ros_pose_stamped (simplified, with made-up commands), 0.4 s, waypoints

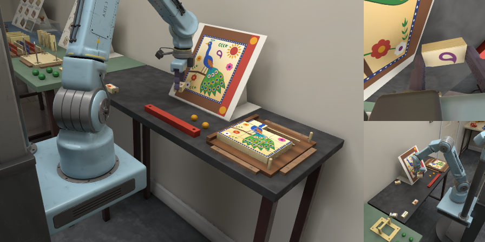R 479 77 82, 0 -1 -100, -84 -54 0, 55. Base. Camera -249 -681 443, 63 64 -45, 73 -68 4
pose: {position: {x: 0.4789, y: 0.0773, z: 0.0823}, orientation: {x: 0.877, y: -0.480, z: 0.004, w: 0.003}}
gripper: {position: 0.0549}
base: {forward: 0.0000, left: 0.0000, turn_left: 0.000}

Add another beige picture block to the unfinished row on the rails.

pose: {position: {x: 0.4712, y: -0.0333, z: 0.0832}, orientation: {x: 0.963, y: -0.268, z: 0.000, w: 0.004}}
gripper: {position: 0.0451}
base: {forward: 0.0000, left: 0.0002, turn_left: 0.000}
